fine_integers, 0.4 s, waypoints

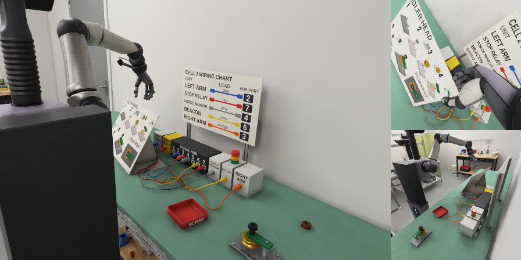R 303 -506 346, -2 29 -96, 9 -95 -29, 44, tips 12 11 105, 18 67 105, 3 68 105, -11 68 102. Base. Camera -675 166 585, 65 -69 -32, -72 -69 4
30335,-50646,34577,-28388,-1376,112,4394,1232,1094,10453,1792,6736,10519,297,6759,10547,-1098,6759,10183,0,0,0

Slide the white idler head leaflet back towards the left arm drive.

29976,-50314,34656,-28439,-1350,211,4378,1240,1176,10407,1789,6741,10517,294,6764,10543,-1096,6776,10185,-11,2,1
